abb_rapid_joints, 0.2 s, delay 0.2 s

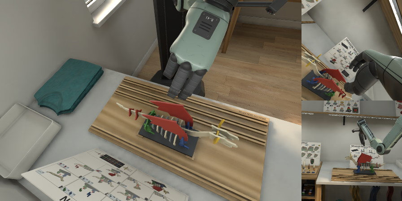R joints -15 30 101 -36 -100 15, 692 40 351, -4 -30 -95, 93 -36 7, 50, tips 19 22 148, 30 91 150, 8 91 150, -13 48 80. Torso joints 795. Base. Camera 936 26 656, -52 -17 -84, -10 99 -14
MoveAbsJ [-15.3,29.5,100.9,-36.2,-99.7,14.9], vmax, fine, tool0;
g_MoveTo 49.9;
Set_thumb [19.1,21.6,148.5];
Set_index [30.4,90.6,150.1];
Set_middle [8.1,90.6,149.8];
Set_ring [-13.5,48.3,79.6];
Set_torso [794.8];
Set_base [0.0,0.0,0.0];

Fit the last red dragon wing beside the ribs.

Stop;
